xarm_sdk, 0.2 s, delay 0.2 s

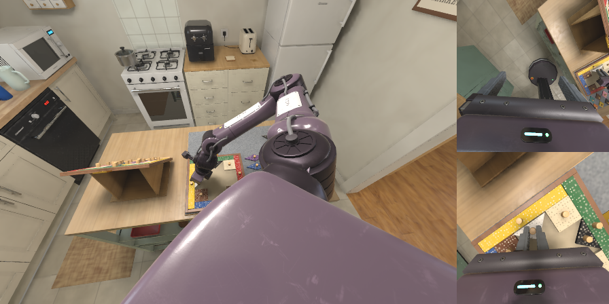R 408 -278 58, 33 6 -94, 18 -98 0, 13. L 511 223 452, 0 0 -100, 0 -100 0, 110. Base. Head -57 52. Camera 97 -64 719, 33 -51 -79, -84 -54 0
right.set_servo_cartesian([407.8, -277.7, 57.6, 179.9, -19.7, 10.2])
right.set_gripper_position(98)
left.set_servo_cartesian([510.6, 222.7, 451.6, 180.0, 0.1, 0.0])
left.set_gripper_position(850)
base.move(0.0, 0.0, 0.0)
head.move(-57.0, 52.3)

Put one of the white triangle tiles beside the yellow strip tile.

right.set_servo_cartesian([407.1, -278.3, 55.7, 179.9, -19.8, 10.1])
right.set_gripper_position(58)
left.set_servo_cartesian([510.1, 222.4, 451.8, 180.0, 0.1, 0.0])
base.move(-0.1, -0.2, 0.0)
